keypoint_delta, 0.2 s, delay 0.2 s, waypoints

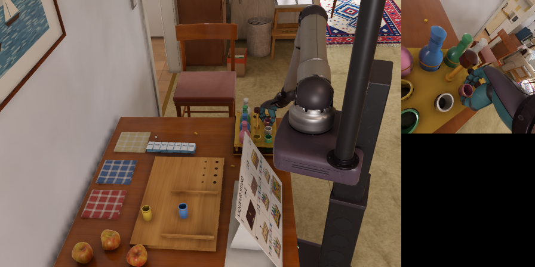R 238 1133 1548, 0 100 0, -56 0 83, 27, tips 14 25 124, 23 67 125, 6 66 125, -10 43 56, -22 42 51. Base. Camera 1200, -4 61 79, 100 7 0

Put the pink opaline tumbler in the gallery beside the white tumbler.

R500496500503499496497499504t500496500i500503500m500503500r501499500l501499501 B500500500
